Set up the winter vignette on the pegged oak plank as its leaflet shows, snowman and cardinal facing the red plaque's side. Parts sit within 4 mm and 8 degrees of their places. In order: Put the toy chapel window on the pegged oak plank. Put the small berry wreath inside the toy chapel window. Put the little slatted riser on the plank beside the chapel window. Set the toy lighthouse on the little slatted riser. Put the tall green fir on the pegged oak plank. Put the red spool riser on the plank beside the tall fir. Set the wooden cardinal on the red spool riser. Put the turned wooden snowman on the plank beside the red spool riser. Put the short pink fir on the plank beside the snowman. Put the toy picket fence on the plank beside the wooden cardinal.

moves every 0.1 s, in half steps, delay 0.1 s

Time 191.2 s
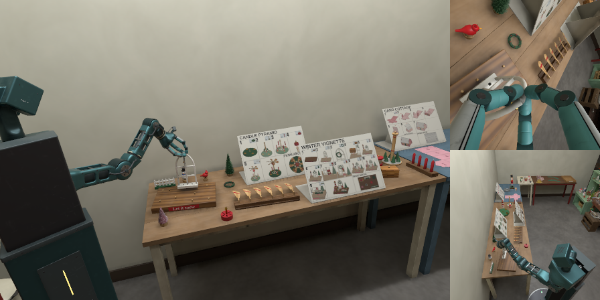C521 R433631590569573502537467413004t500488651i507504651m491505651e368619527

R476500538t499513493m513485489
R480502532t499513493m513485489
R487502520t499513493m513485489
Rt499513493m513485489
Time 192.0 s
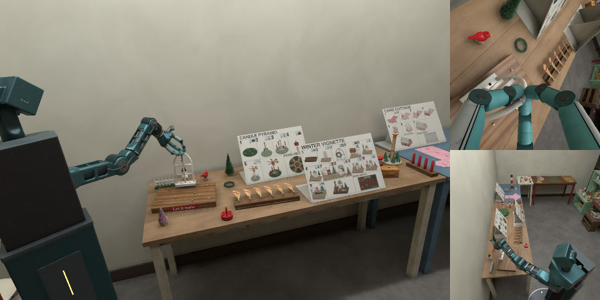C521 R429631596569573502537467413004t500488651i507504651m491505651e365615530

R501504504t499513493m513485489
R501506504500498500500t499513493m513485489
R501508502t499513493m513485489
R500512500t499513493m513485489
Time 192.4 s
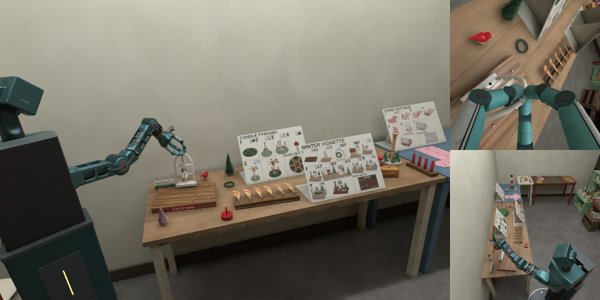C521 R429633597569573503538467414004t500488651i507504651m491505651e365615530

R500512500t499513493m513485489
R500510500t499513493m513485489
R500510500t499513493m513485489
R500510500t499513493m513485489
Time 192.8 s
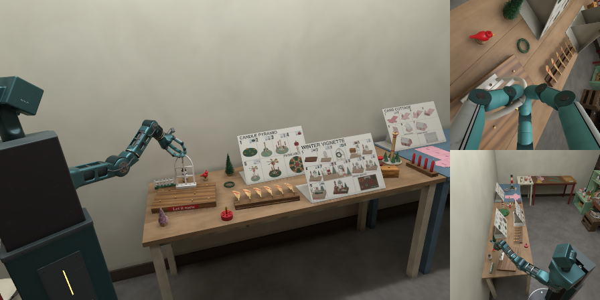C521 R429635597569573503538467414004t500488651i507504651m491505651e365617530

R500508500t499513493m513485489
Rt499513493m513485489
Rt499513493m513485490
Rt499513493m513485490
R501500502500500500500t499513493m513485490
Rt499513493m513485489
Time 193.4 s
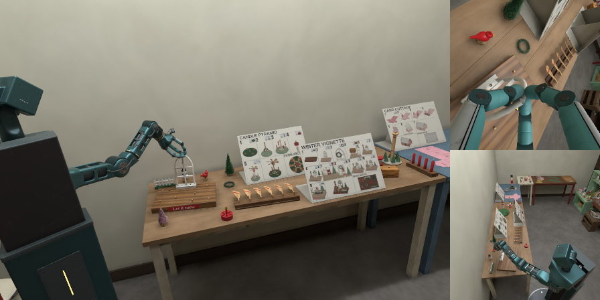C521 R429635597569572503538467414004t500488651i507504651m491505651e365617530

Rt499513493m513485489
Rt499513493m513485489
R499502498t499513493m513485490
Rt499509495i498498499m510491493
Rt500503499i499499500m503497499
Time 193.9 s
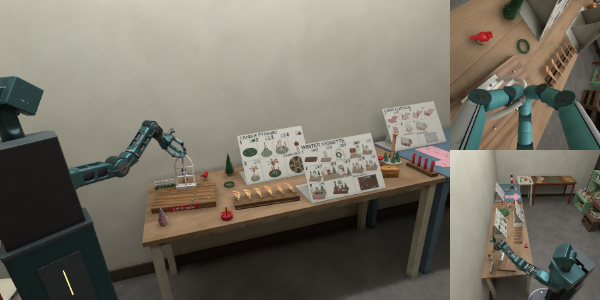C521 R429635597569572503538467414005t500487652i508504651m490506652e365617530

Rt500499500i501500500m499500500
Rt500499500i501501500m499501500
Rt500498500i502501500m499501500
Rt500498500i503502500m498501500
Rt500493500i508504501m494503500
Rt500491500i511506501m492505500
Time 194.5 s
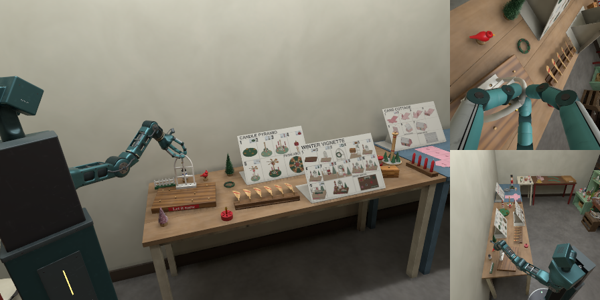C521 R429635597569572503538467414011t500485652i510506651m488507652e365617530

hold
Rm495503500
Ri503502500
hold
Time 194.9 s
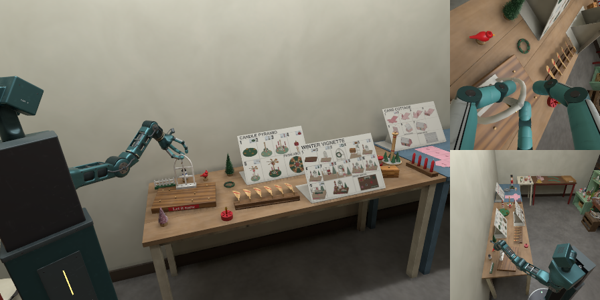C521 R429635597569572503538467414030t500476652i520512652m480512652e365617530

hold
hold
R487488499
R473474496499500503500t500496500i503502500m497502500
R458454491501502508500t500491500i508505500m492505500
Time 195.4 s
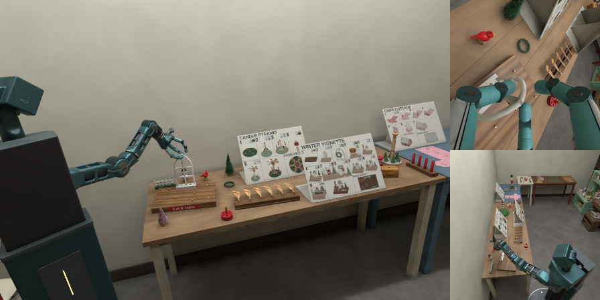C521 R426633597568573503538467414032t500476652i521512652m479512652e364617530

R450438488504506516500t500486500i512507500m487507500
R454434482508508525500t500483500i515509500m485509500
R467442481507510527500t500482500i516509500m484509500
R482466488504508520500t500485500i514508500m486508500
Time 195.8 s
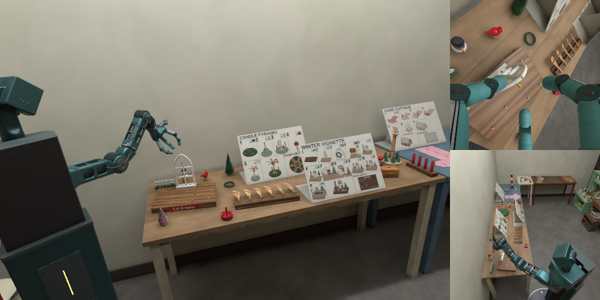C521 R417622594559581504539476411062t500460652i534519652m466520652e364613532

hold
hold
R500500500
hold
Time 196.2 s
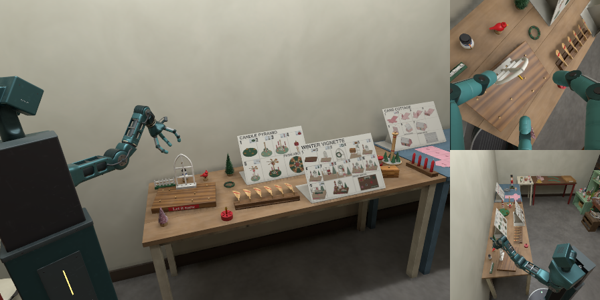C521 R416619593554584503538479410087t500448652i545526652m455526652e365608532

hold
B498500504
B494500510
B490500518
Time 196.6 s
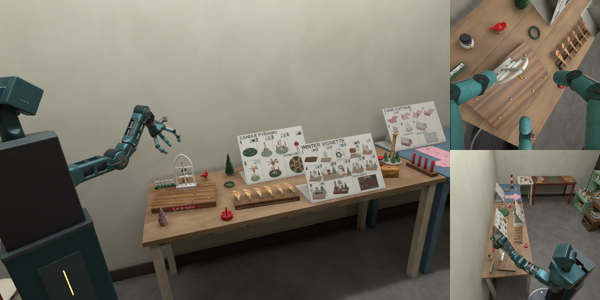C521 R415619593554584503538479410087t500448652i545526652m455526652e365608532

B486500525
R499498498 B482499531
R498500501 B478499538
R498500501 B474499544
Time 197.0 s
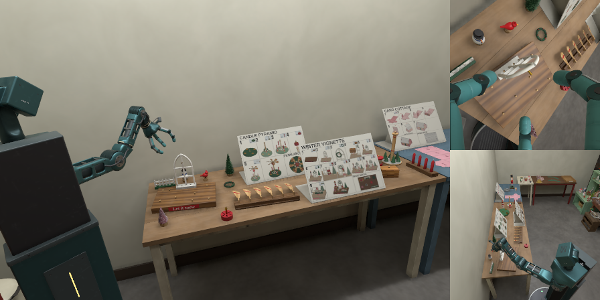C521 R405619595553584508547479414087t500448652i545526652m455526652e361608528

B471499550
B468498557
R500498498 B465498562
B462498566
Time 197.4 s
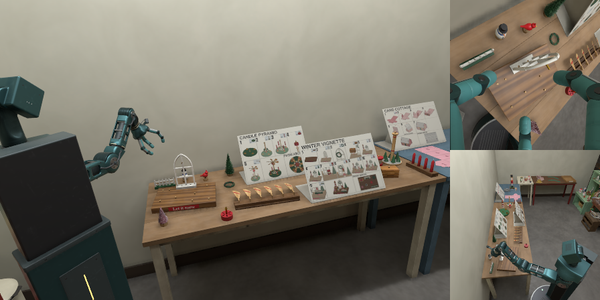C521 R388619594551584517560479423087t500448652i545526652m455526652e355608522

R500500500 B459497570
B457497575
R500500500500498500500 B455497577
B454497580
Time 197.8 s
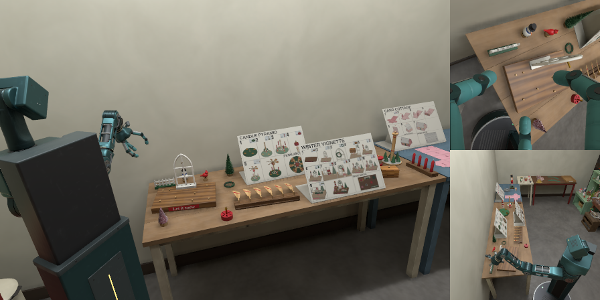C521 R366619589546584528576479438087t500448652i545526652m455526652e350608511

R500500500 B453496583
B452496584
B451496585
B452496584
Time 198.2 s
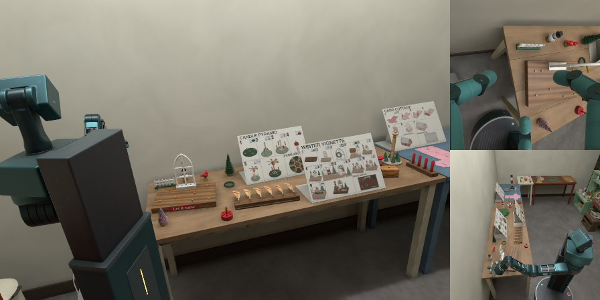C521 R342619578538584539589479460088t500448652i545526652m455526652e347609499

B452496584
B452496583
B452496582
B454496580
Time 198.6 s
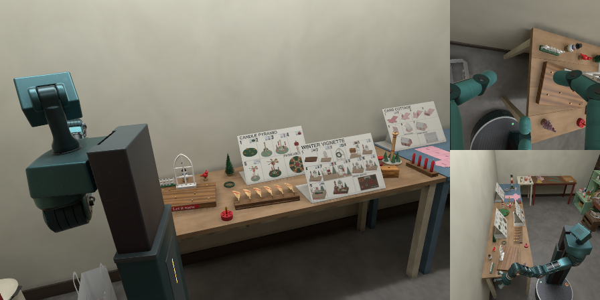C521 R323619561527584547596479483088t500448652i545526652m455526652e347609486

B456496577
B458496573
B460496568
B462497564
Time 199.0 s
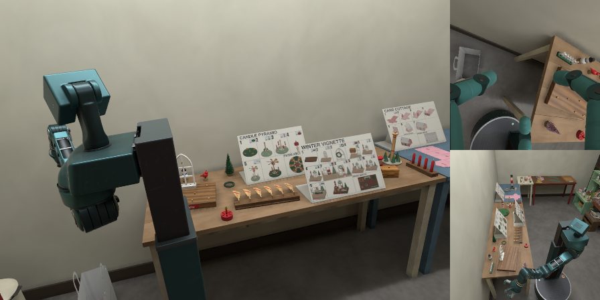C521 R309619542515584552598479505088t500448652i545526652m455526652e350609474

R501500501 B465497558
B468497554
B472498548
B476498539
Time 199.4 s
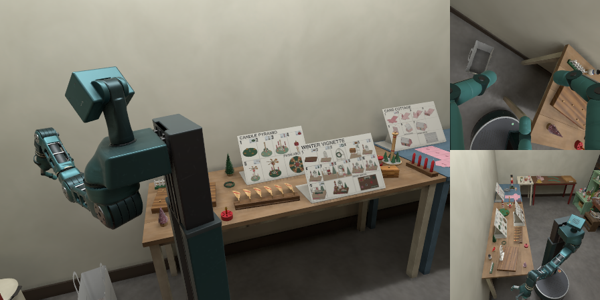C521 R302619527506584553595479522088t500448652i545526652m455526652e354609466

B479498534
B483498528
R501500502 B487498520
R501500502500502500500 B492499513
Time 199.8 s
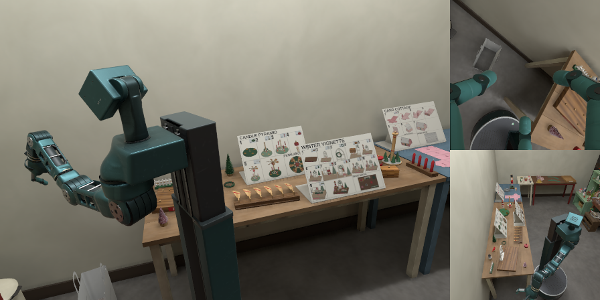C521 R300619518501584554593479531088t500448652i545526652m455526652e357609463

B496499507
B497499503
B494499500
B487499496
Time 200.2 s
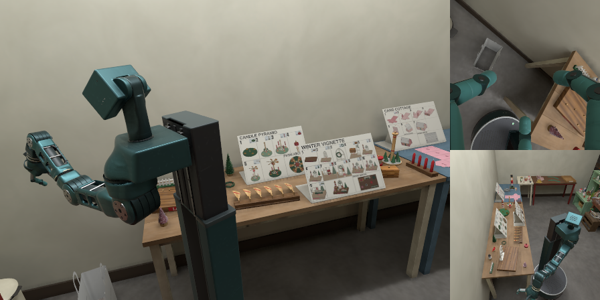C521 R300619518501584554593479531088t500448652i545526652m455526652e358608463

R504498503 B479499491
B471499483
B464500476
R504500505 B457501470
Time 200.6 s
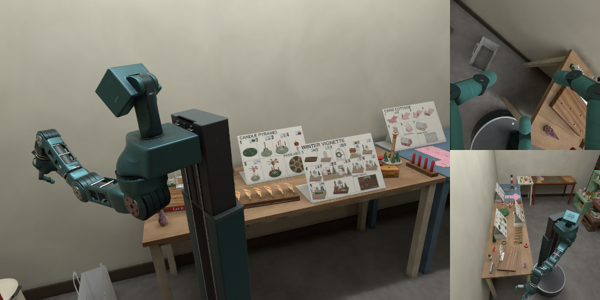C521 R311619526502584554593479530088t500448652i545526652m455526652e368608470

B451501468
B446502468
B441503466
B436503465
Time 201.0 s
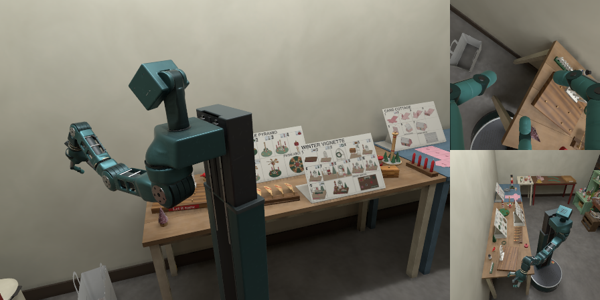C521 R338619548506584554595479523088t500448652i545526652m455526652e391608488

B433504466
B430504466
B428504467
B426504469
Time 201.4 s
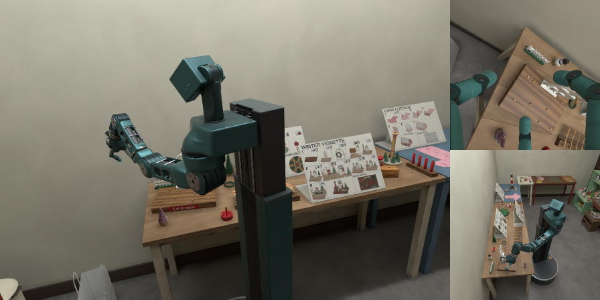C521 R376619573511584553597479514088t500448652i545526652m455526652e422608509

B427504469
B427504471
B428504473
B431503475
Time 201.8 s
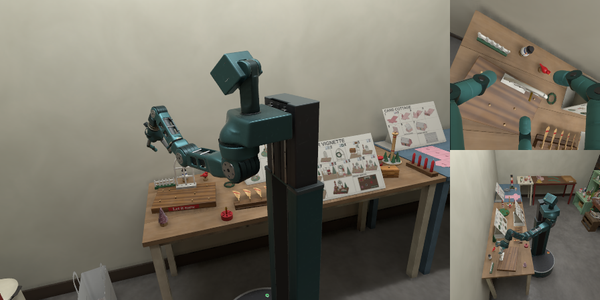C521 R417619596516584551598479504088t500448652i545526652m455526652e457608527

B433503476
B437503477
B441503479
B447502482
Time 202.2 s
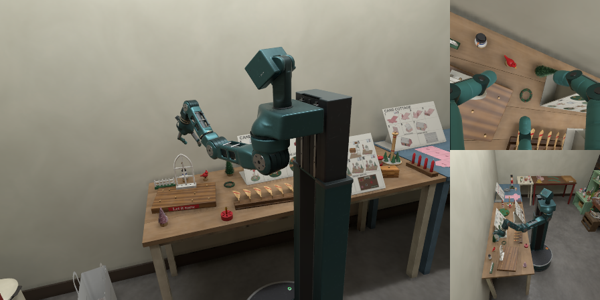C521 R454619611520584550598479497088t500448652i545526652m455526652e489608539

R497500497 B453502484
B459502486
B466502489
B473501493
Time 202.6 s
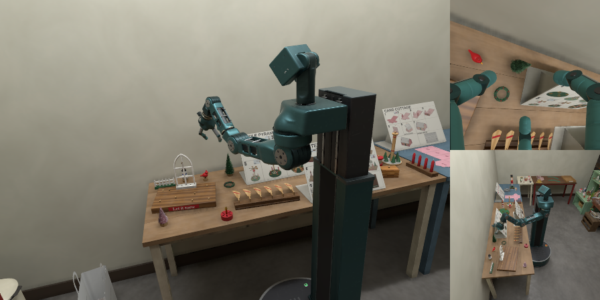C521 R477619619522584549597479492088t500448652i545526652m455526652e506608545

B480501497
B487501499
hold
hold
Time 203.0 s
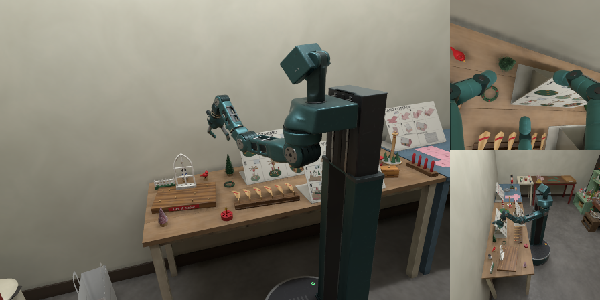C521 R487619622523584549597479491088t500448652i545526652m455526652e516608548

hold
R498500499
hold
hold
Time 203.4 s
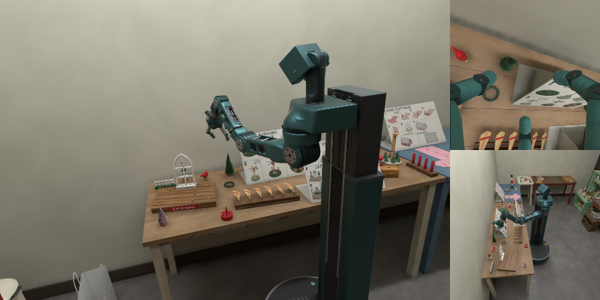C521 R485619621523584549597479491088t500448652i545526652m455526652e516608548

hold
hold
hold
R501526493496504505500 B500500500
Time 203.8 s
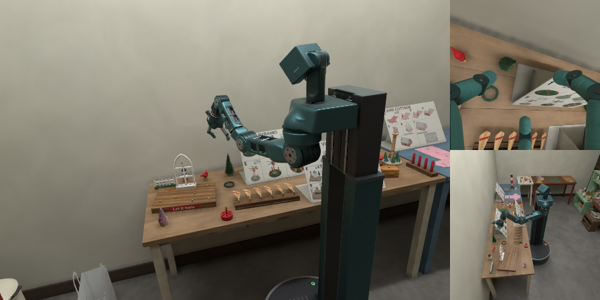C521 R486619622523584549597479491088t500448652i545526652m455526652e516609548

R504556485491510511500
R507586480485518518500
R505602475479524525500
R506612474474532528500
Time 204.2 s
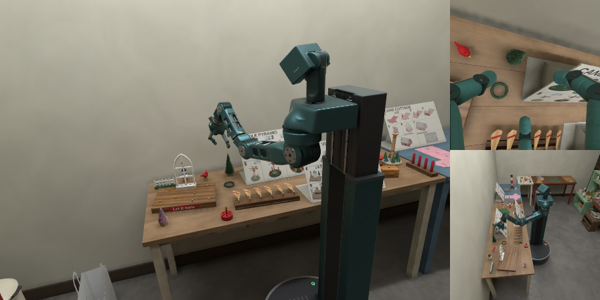C521 R487633618519590539598488483088t500448652i545526652m455526652e518617547

R506612474470536527500
R506612474468536526500
R506614474468534523500
R506608477472530518500
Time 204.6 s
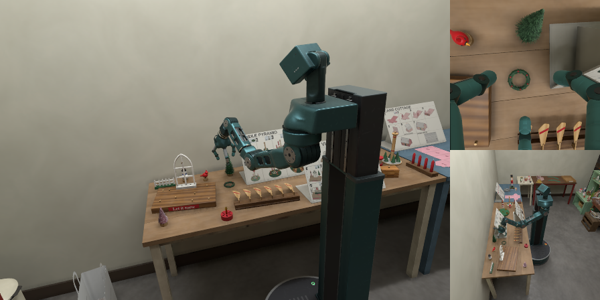C521 R488660611506599512590500457088t500448652i545526652m455526652e526634544

R505602478478524513500
R504582483486514507500
R502560488495506503500
R501532496
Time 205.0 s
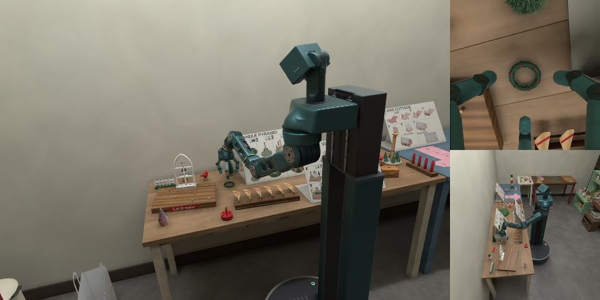C521 R488678607500600500584500446088t500448652i545526652m455526652e529642541

R501510498500500500500
R500498500
hold
R500504500
